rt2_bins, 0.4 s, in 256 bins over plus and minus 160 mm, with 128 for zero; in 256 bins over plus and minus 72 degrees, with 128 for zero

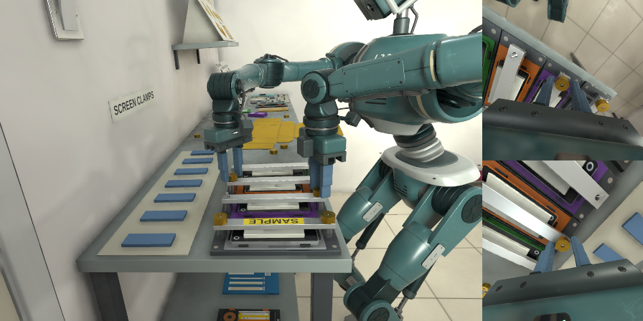R 526 85 54, 0 0 -100, 85 52 0, 33. L 366 234 56, 0 -1 -100, -4 100 -1, 33. Base. Camera 639 795 343, -18 -92 -34, -97 22 -7

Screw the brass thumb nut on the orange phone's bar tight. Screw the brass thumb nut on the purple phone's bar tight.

0 128 128 128 129 128 219 178 128 128 128 128 129 218 177 128 128 128
